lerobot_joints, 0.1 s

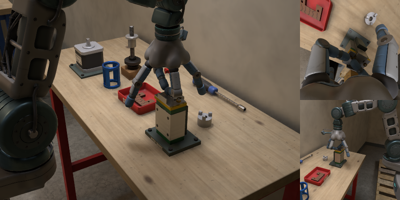R joints 5 -15 15 97 1 68 113, 599 52 940, 0 0 -100, -23 -97 1, 8, tips 0 -13 128, 99 0 155, 0 14 128, -99 0 155. Torso joints 519. Camera 147 -634 1396, 44 75 -50, 86 -51 -1
{"j1.pos": 4.9, "j2.pos": -15.2, "j3.pos": 14.5, "j4.pos": 97.5, "j5.pos": 0.7, "j6.pos": 68.1, "j7.pos": 112.7, "grip.pos": 5, "thumb_x.pos": 0.0, "thumb_y.pos": -13.4, "thumb_z.pos": 127.6, "index_x.pos": 98.7, "index_y.pos": 0.0, "index_z.pos": 154.8, "middle_x.pos": 0.0, "middle_y.pos": 13.8, "middle_z.pos": 127.5, "ring_x.pos": -98.9, "ring_y.pos": 0.0, "ring_z.pos": 155.5, "t1.pos": 518.7}

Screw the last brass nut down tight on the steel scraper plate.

{"j1.pos": 4.6, "j2.pos": -14.8, "j3.pos": 13.8, "j4.pos": 95.5, "j5.pos": 0.7, "j6.pos": 70.8, "j7.pos": 112.5, "grip.pos": 9, "thumb_x.pos": 0.0, "thumb_y.pos": -15.8, "thumb_z.pos": 127.6, "index_x.pos": 116.1, "index_y.pos": 0.0, "index_z.pos": 144.6, "middle_x.pos": 0.0, "middle_y.pos": 16.5, "middle_z.pos": 127.5, "ring_x.pos": -114.8, "ring_y.pos": 0.0, "ring_z.pos": 145.7, "t1.pos": 518.8}
